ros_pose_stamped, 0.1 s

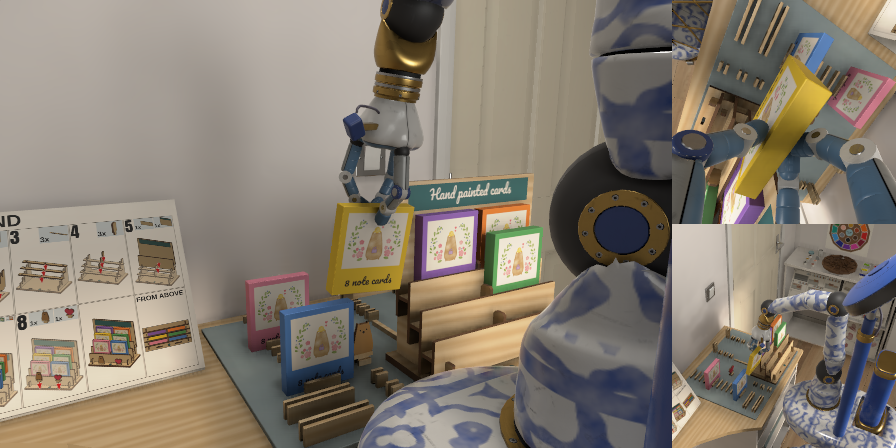R 420 -21 278, 20 8 -98, 98 -4 20, 12, tips 0 -22 146, 5 8 141, -5 8 141. Base. Camera -114 326 382, 86 -47 -19, -48 -88 -1
pose: {position: {x: 0.4199, y: -0.0208, z: 0.2783}, orientation: {x: 0.714, y: 0.692, z: 0.100, w: 0.041}}
gripper: {position: 0.0117}
thumb: {thumb_x: 0.0000, thumb_y: -0.0223, thumb_z: 0.1460}
index: {index_x: 0.0054, index_y: 0.0079, index_z: 0.1412}
middle: {middle_x: -0.0055, middle_y: 0.0080, middle_z: 0.1414}
base: {forward: 0.0000, left: 0.0000, turn_left: 0.000}

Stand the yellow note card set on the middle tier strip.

pose: {position: {x: 0.3872, y: -0.0483, z: 0.2773}, orientation: {x: 0.715, y: 0.691, z: 0.097, w: 0.049}}
gripper: {position: 0.0000}
thumb: {thumb_x: 0.0000, thumb_y: 0.0036, thumb_z: 0.1321}
index: {index_x: -0.0106, index_y: -0.0059, index_z: 0.1273}
middle: {middle_x: 0.0105, middle_y: -0.0060, middle_z: 0.1284}
